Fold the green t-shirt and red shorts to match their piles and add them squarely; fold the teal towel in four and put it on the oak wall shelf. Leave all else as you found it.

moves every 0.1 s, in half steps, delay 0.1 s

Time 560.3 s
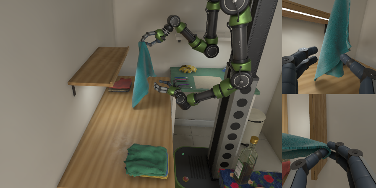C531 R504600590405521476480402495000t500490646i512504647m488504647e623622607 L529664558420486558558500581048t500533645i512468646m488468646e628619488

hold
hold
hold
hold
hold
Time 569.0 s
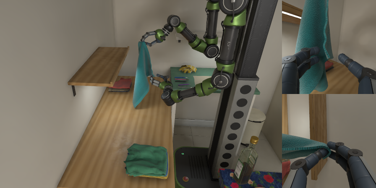C531 R504600590405521476480402495000t500490646i512504647m488504647e623622607 L522660580442479579581500559040t500529645i512472646m488472646e605623496

L489496511
hold
hold
L502498500
hold
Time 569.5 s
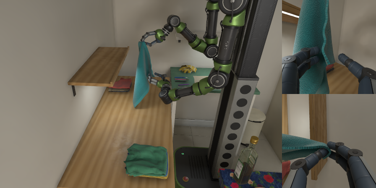C531 R504600590405521476480402495000t500490646i512504647m488504647e623622607 L521660582442479579581500559040t500529645i512472646m488472646e603623496

hold
hold
hold
hold
hold
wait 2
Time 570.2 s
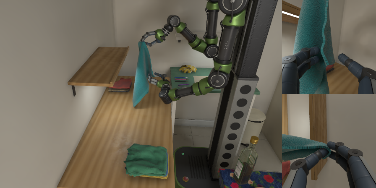C531 R504600590405521476480402495000t500490646i512504647m488504647e623622607 L521659582442479579581500559040t500529645i512472646m488472646e603623496

hold
hold
hold
hold
hold
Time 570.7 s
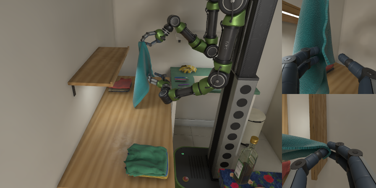C531 R504600590405521476480402495000t500490646i512504647m488504647e623622607 L521660582442479579581500559040t500529645i512472646m488472646e603623496

hold
hold
hold
hold
hold
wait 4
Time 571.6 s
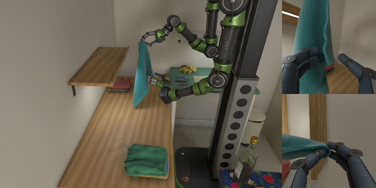C531 R504600590405521476480402495000t500490646i512504647m488504647e623622607 L521659582442479579581500559040t500529645i512472646m488472646e603623496

hold
hold
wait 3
L502498498t500496500i500504500m500504500
L500496498
Li500504500m500504500
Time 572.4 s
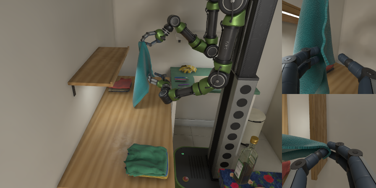C531 R504600590405521476480402495000t500490646i512504647m488504647e623622607 L521659582442479579581500559035t500526645i512474646m488475646e603623496

L500494498t500496500i500504500m500504500
L500494498t500496500i500504500m500504500
Li500504500m500504500
Lt500496500i500504500m500504500
Lt500496500i500504500m500504500
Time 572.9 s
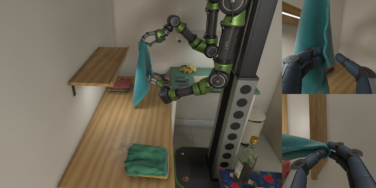C531 R504600590405521476480402495000t500490646i512504647m488504647e623622607 L520659582442479579581500559024t500521645i512480646m488480646e603623496

Li500504500m500504500
Lt500496500i500504500m500504500
Lt500496500i500504500m500504500
Li500504500m500504500
Lt500496500i500504500m500504500
Lt500496500i500504500m500504500
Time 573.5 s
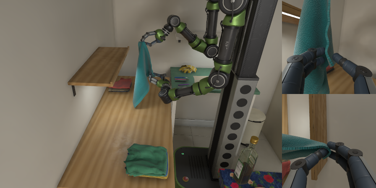C531 R504600590405521476480402495000t500490646i512504647m488504647e623622607 L520659582442479579581500559010t500514645i512487646m488487646e603623496

Li500504500m500504500
Lt500496500i500504500m500504500
Lt500496500i500504500m500504500
Li500504500m500504500
Lt500496500i500504500m500505500
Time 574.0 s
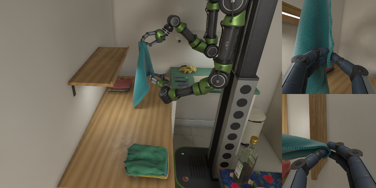C531 R504600590405521476480402495000t500490646i512504647m488504647e623622607 L520659582442479579581500559000t500509645i512493647m488492647e603623496

Lt500496500i500505500m500505500
Lt500495500i500505500m500506500
Lt500499499i500506499m500507499
Lt500497499i500503499m500504499
Lt500489495i500508496m500509495
Lt500479490i500514493m500515492
Lt500472484i500520489m500521488
hold
Lt500474485
hold
L501496492496500504500
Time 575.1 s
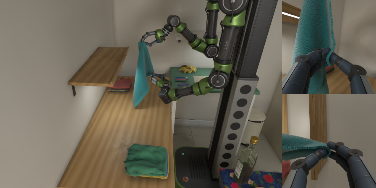C531 R504600590405521476480402495000t500490646i512504647m488504647e623622607 L520659582442479579581500559000t500508646i512496647m488494647e603623496

R504500502 L497494480489498507500
R506500504 L495490462481496513500
R506502506500502502500 L494488449475494516500
R508502507 L490484439469494520500
R508504507500504502500 L488480439466492522500
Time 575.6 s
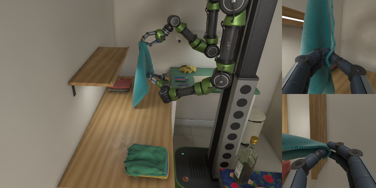C531 R504600590405520476480402495000t500490646i512504647m488504647e624622607 L519657576442484580579512560000t500508646i512496647m488494647e609622494

R506504506 L488476439466492522500
R506504506500504500500 L488474443466492522500
R506504506 L488472445466492522500
R506504506 L488470447466492522500
R506504506500502502500 L488468449466492522500
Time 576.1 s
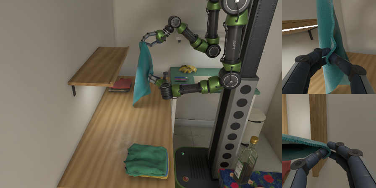C531 R505601592404520478481402496000t500490646i512504647m488504647e626622607 L516653564440494579572538558000t500508646i512496647m488494647e618621494

R506504506 L487466451466492522500
R506504506502504502500 L487464453466492522500
R506504506 L489464457466492522500
R506504506500504500500 L489462461466494522500
R506504506 L489462463466492522500
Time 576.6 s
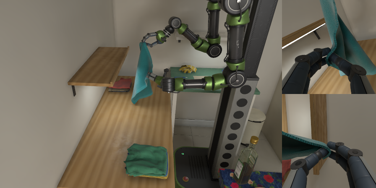C531 R506603593404519480481402496000t500490646i512504647m488504647e629621607 L513645553435504576560564548000t500508646i512496647m488495647e623620495

R506504506500504502500 L486458465466492522500
R506506504 L486454465466492522500
R506506504 L486450467466492522500
R506506504500502500500 L486448469466492522500
R506506506 L486444471466492522500
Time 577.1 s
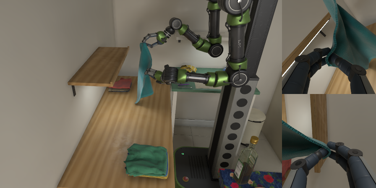C531 R507604594403519482482402496000t500490646i512504647m488504647e631621608 L510637547431511571548580535000t500508646i512495647m488495647e626620495

R506506506500504500500 L486442471466492522500
R506508506 L486438473466492522500
R506508504500504502500 L484434475466492522500
R506508504 L484432477466494524500
R506508504 L483430479466494524500
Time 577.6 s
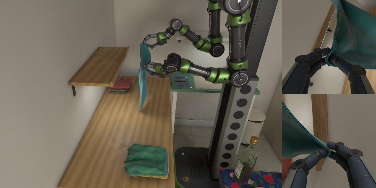C531 R507606596403518484482402497000t500490646i512504647m488504647e634620608 L506624540425516564532594514000t500507645i512495647m488495647e625620495

R504508504500502502500 L485428481466494522500
R504508504 L483424483466492522500
R504506504500504500500 L485430485470492520500
R504506504 L489442487477494516500
R504504502500502500500 L494462494485496511500
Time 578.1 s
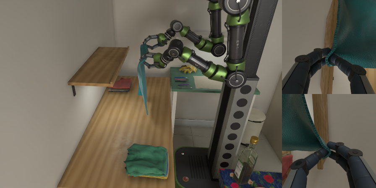C531 R508607597403518486483402497000t500490646i512504647m488504647e635620608 L502611537420518557518598494000t500507645i512496647m488495647e620621494

L498478496
hold
hold
hold
hold
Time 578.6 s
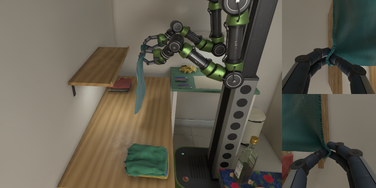C531 R508608597403517486483402497000t500490646i512504647m488504647e636620608 L501607536418518555515598490000t500507645i512496647m488495647e619621494

hold
hold
hold
hold
hold
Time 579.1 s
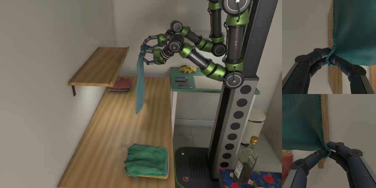C531 R508608597403517486483402497000t500490646i512504647m488504647e636620608 L501607536418518555515598490000t500507645i512496647m488495647e619621494

hold
hold
hold
hold
hold
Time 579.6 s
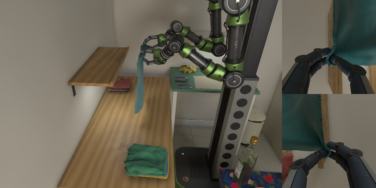C531 R508608597403517486483402497000t500490646i512504647m488504647e636620608 L501607536418518555515598490000t500507645i512496647m488495647e619621494

hold
hold
hold
hold
hold
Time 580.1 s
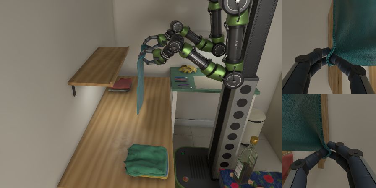C531 R508608597403517486483402497000t500490646i512504647m488504647e636620608 L501607536418518555515598490000t500507645i512496647m488495647e619621494

hold
hold
hold
hold
hold
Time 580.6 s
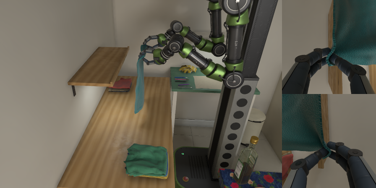C531 R508608597403517486483402497000t500490646i512504647m488504647e636620608 L501607536418518555515598490000t500507645i512496647m488495647e619621494

hold
hold
hold
hold
hold
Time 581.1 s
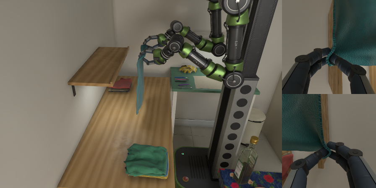C531 R508608597403517486483402497000t500490646i512504647m488504647e636620608 L501607536418518555515598490000t500507645i512496647m488495647e619621494

hold
hold
hold
hold
hold
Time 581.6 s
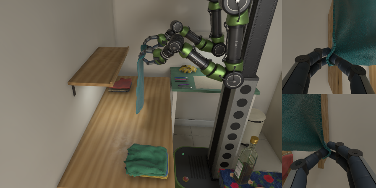C531 R508608597403517486483402497000t500490646i512504647m488504647e636620608 L501607536418518555515598490000t500507645i512496647m488495647e619621494

hold
hold
hold
hold
hold
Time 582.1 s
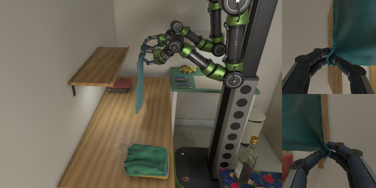C531 R508608597403517486483402497000t500490646i512504647m488504647e636620608 L501607536418518555515598490000t500507645i512496647m488495647e619621494

hold
hold
hold
hold
hold
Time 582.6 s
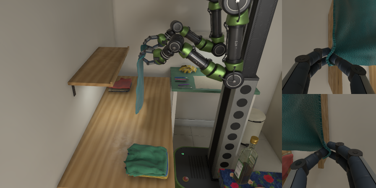C531 R508608597403517486483402497000t500490646i512504647m488504647e636620608 L501607536418518555515598490000t500507645i512496647m488495647e619621494

hold
hold
hold
L504500500
R498502500500496500500 L512502503500494502500
R494504500500490502500 L522506506500488502500
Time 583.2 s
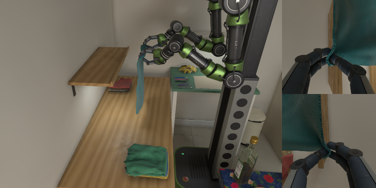C531 R508608597403518486483402497000t500490646i512504647m488504647e636620608 L502608536418518555515598490000t500507645i512496647m488495647e620621494

R488510497500484502500 L535510511500480502500
R484512495500480502500 L543512513500476502500
R482514495500478502500 L551514514500472502500
R480514495500476502500 L551514512500472502500
R480514497498476502500 L551516512500470502500
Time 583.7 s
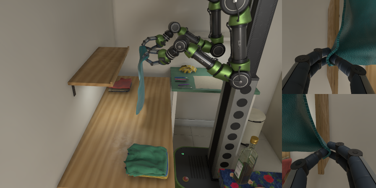C531 R505610596405516474484401495000t500490646i512504647m488504647e632621605 L509610538411517542515598492000t500507645i512496647m488495647e629618485

R478514496498476502500 L551516514500470502500
R478514496500476502500 L551516514502470504500
R478514496500476502500 L551514514502472504500
R480516495500476500500 L549516514502472502500
R480514497500476500500 L549514514500472502500
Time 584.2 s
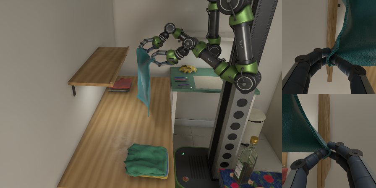C531 R500613595410515458487401494000t500490646i512504647m488504647e625622605 L519613540404515523515599496000t500507645i512496647m488494647e627615471

R480514497500476502500 L549516514500470502500
R480514497500476502500 L549514514500470502500
R484512497498480502500 L541510513502474502500
R488508497498484500500 L533508510502480502500
hold
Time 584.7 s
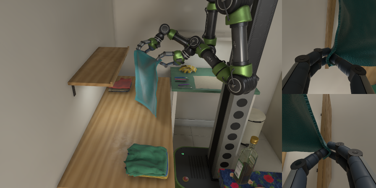C531 R496616594418514444489401492000t500490646i512504647m488504647e617622606 L528616542401514503514599499000t500507645i512496646m488494647e616617467

hold
hold
hold
hold
hold
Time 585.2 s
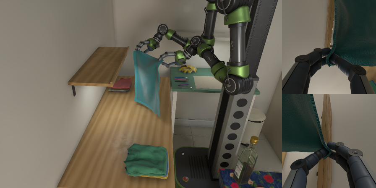C531 R495617593420514442488401492000t500490646i512504647m488504647e616623606 L530617543401514500514599500000t500507645i512496646m488494647e615617467

hold
hold
hold
hold
hold
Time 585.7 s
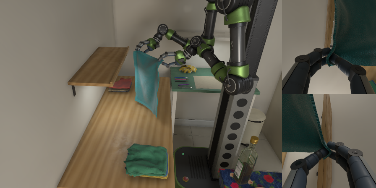C531 R495617593420514442488401492000t500490646i512504647m488504647e616623606 L529617543401514500514599500000t500507645i512496646m488494647e615617467

hold
R502500500
hold
hold
hold
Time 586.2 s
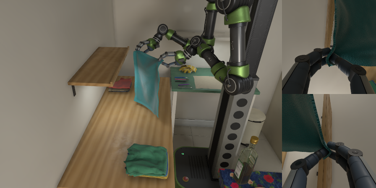C531 R495617593420514442488401492000t500490646i512504647m488504647e616623606 L529617543401514500514599500000t500507645i512496646m488494647e615617467

hold
hold
hold
hold
hold
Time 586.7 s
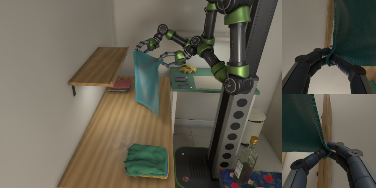C531 R495617594420514442488401492000t500490646i512504647m488504647e616623606 L529617543401514500514599500000t500507645i512496646m488494647e615617467

hold
hold
hold
hold
hold
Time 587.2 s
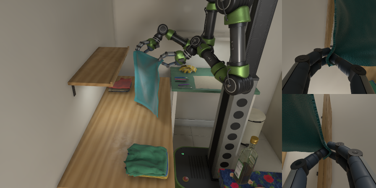C531 R495617594420514442488401492000t500490646i512504647m488504647e616623606 L529617543401514500514599500000t500507645i512496646m488494647e615617467

hold
hold
hold
hold
hold
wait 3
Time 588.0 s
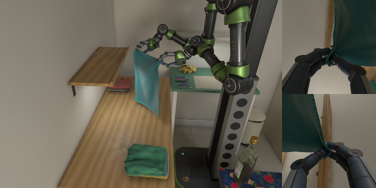C531 R495617594420514442488401492000t500490646i512504647m488504647e616623606 L529617543401514500514599500000t500507645i512496646m488494647e615617467

hold
R517502511502498502500 L519502509
R534508523 L539506521
R559516538502498500500 L561514538500498498500
R575522547502500498500 L575522547500498496500
R575528549502500496500 L575530549
R561534540504500496500 L561534538498500494500
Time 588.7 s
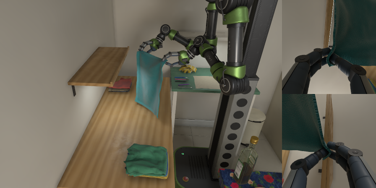C531 R506620601420515441488401491000t500490646i512504647m488504647e624622602 L540620550401515499515599500000t500507645i512496646m488494647e608618469

R525544516504500496500 L525544516
R487552489504500496500 L487552489500500494500
R450564464504500496500 L450564464500500494500
R427572449504500496500 L427574449500500494500
R416582440502500494500 L416582440500500494500
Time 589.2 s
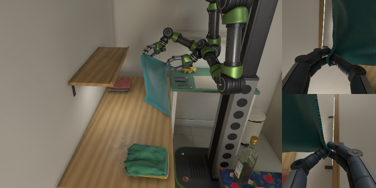C531 R505630600421518442486402488000t500490646i512504647m488504647e625622603 L539630549402519499519598500000t500507645i512496646m488494647e610617467

R412586436502500494500 L412586436500500494500
R412588436502500494500 L412588436500500494500
R412590438504500496500 L414590436500502494500
R414592440504502496500 L414592438500502494500
R416592440504502496500 L416592440
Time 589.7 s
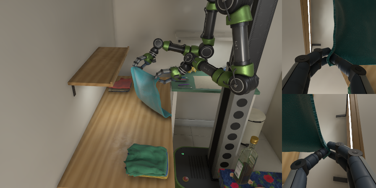C531 R487648588422522442482402487000t500490646i512504647m488504647e611623607 L521648537403523499523597500000t500507645i512496646m488494647e625616470

R420592442504502494500 L420592442500500494500
R424588446504500494500 L424590444
R429584451504500494500 L429584449500500494500
R439578456 L437578455500500494500
R450566464504500496500 L450564464500500494500
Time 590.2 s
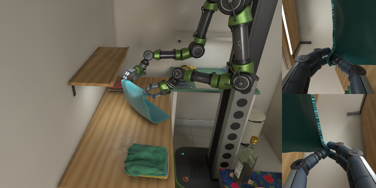C531 R469669575422526443479403484000t500490646i512504647m488504647e593621606 L503669525404527500527596500000t500507645i512496647m488494647e626619483

R464550473504500494500 L464550471
R479528484 L481530483498500496500
hold
R500502498 L500502498
hold
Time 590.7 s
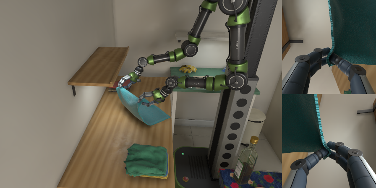C531 R463675572423529443477404482000t500490646i512504647m488504647e586619605 L498676521404529499529596500000t500507645i512496647m488494647e623620488

hold
hold
hold
hold
hold
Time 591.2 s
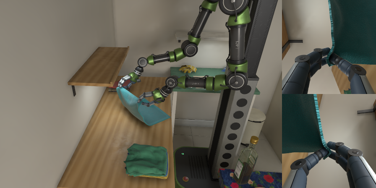C531 R464676572423529443477404482000t500490646i512504647m488504647e585619605 L498675521404530499530596500000t500507645i512496647m488494647e623620488

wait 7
R496500496498500502500 L496500496502500504500
R489500491498500506500 L489502491502500506500
R481502485495500508500 L479504484501500510500
R475502482493500510500 L473504482499500512500
R471504480491500509500 L471504480499500512500
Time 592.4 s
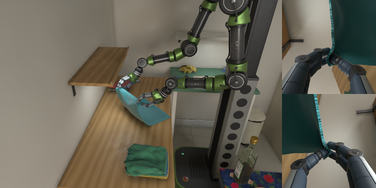C531 R461676570422526443479403484000t500490646i512504647m488504647e583618605 L496676520403526500526597500000t500507645i512496647m488494647e622620489

R471506480491502509500 L471506480499500514500
R472504478491502511500 L472506478501500514500
R473506480493500512500 L472506478501500514500
R477502482493500510500 L475502482501500512500
R483502487496500506500 L481500487
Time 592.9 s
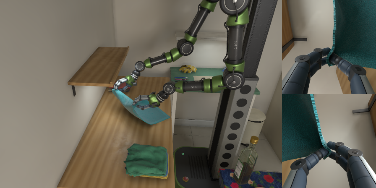C531 R454677566420516442487401490000t500490646i512504647m488504647e575615603 L489677515401516500516599500000t500507645i512496647m488494647e619621492

R490500493
L498500496500500502500
R500498500500500502500
hold
hold
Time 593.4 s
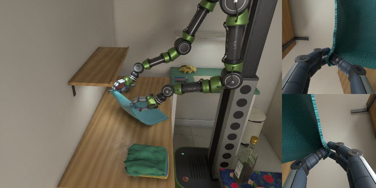C531 R453677565420514442489401492000t500490646i512504647m488504647e573614603 L487677514401514500514599500000t500507645i512496647m488494647e618621492

hold
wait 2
R514498507500500498500 L510498507500500498500
R525498514502500496500 L521498512500500496500
R542498523504500494500 L535498521499500492500
R552496530507500492500 L544498523499500490500
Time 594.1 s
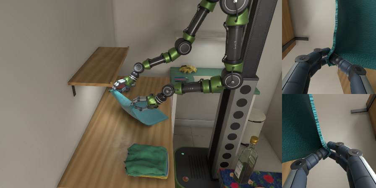C531 R456677566420516442487401491000t500490646i512504647m488504647e577615604 L490677515401516500516599500000t500507645i512496647m488494647e620621491

R558496534507500490500 L550498528499500490500
R558496536507500490500 L550498528501500490500
R556498534507500490500 L552500530501500488500
R556500532507500490500 L550500530501500488500
R556502532507502490500 L552502530499500488500
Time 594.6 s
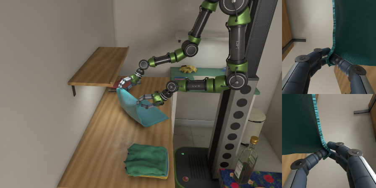C531 R466677573421524443481403486000t500490646i512504647m488504647e590620606 L499677521403523500523597500000t500507645i512496647m488494647e624620487

R556502532507502490500 L552504530499502488500
R556506532507500490500 L554508530499502488500
R556510534507500490500 L556512530499500488500
R554518534507500490500 L556518532501500488500
R554524532509500491500 L554522532501500488500
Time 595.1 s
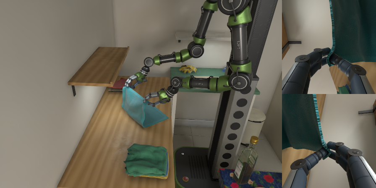C531 R477679580423532445474405482000t500490646i512504647m488504647e600622607 L510679527405532500532595499000t500507645i512496647m488494647e625618481

R552528530509500491500 L554526530501500486500
R550530530509500491500 L552530528499500486500
R548532528507500490500 L550532528499500486500
R546532527507500490500 L548534528501500488500
R544536527507500490500 L546536525501500488500
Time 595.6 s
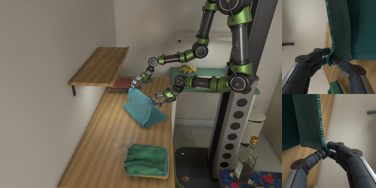C531 R488685586426540447467408477000t500490646i512504647m488503647e607622607 L520685533409540500540591500000t500507645i512496647m488494647e623618477

R544540525507500490500 L544540525501500490500
R542544525507500490500 L542544523501500490500
R540548523507500490500 L541548521501500490500
R536550523507500490500 L539550521501502488500
R535550521507500492500 L535550519499502488500
